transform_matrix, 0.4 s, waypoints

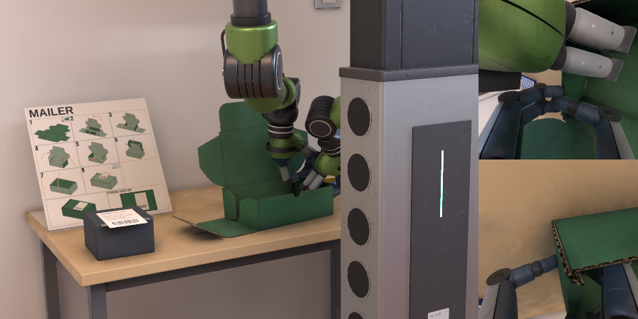R 370 -107 14, 26 18 -95, -13 98 15, 2, tips 0 -6 123, 12 13 129, -12 13 130. L 417 -107 75, 16 -64 -75, -1 76 -65, 0, tips 0 0 125, 12 -2 130, -12 -1 128. Base. Camera -1144 843 492, 88 -43 -20, -44 -90 -3
right matrix: -0.958 -0.131 0.256 0.370 -0.086 0.980 0.182 -0.107 -0.275 0.152 -0.949 0.014; gripper: 0.002; thumb: 0.000 -0.006 0.123; index: 0.012 0.013 0.129; middle: -0.012 0.013 0.130
left matrix: -0.987 -0.006 0.158 0.417 -0.107 0.763 -0.637 -0.107 -0.117 -0.646 -0.754 0.075; gripper: 0.000; thumb: 0.000 0.000 0.125; index: 0.012 -0.002 0.130; middle: -0.012 -0.001 0.128
base: 0.000 0.000 0.000

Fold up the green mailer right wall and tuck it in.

right matrix: -0.958 -0.128 0.256 0.369 -0.084 0.981 0.176 -0.109 -0.273 0.147 -0.951 0.009; gripper: 0.000; thumb: 0.000 0.004 0.117; index: 0.012 -0.001 0.123; middle: -0.012 -0.001 0.123
left matrix: -0.987 -0.011 0.161 0.417 -0.112 0.769 -0.630 -0.101 -0.117 -0.640 -0.760 0.064; thumb: 0.000 -0.010 0.117; index: 0.012 0.012 0.121; middle: -0.012 0.011 0.121
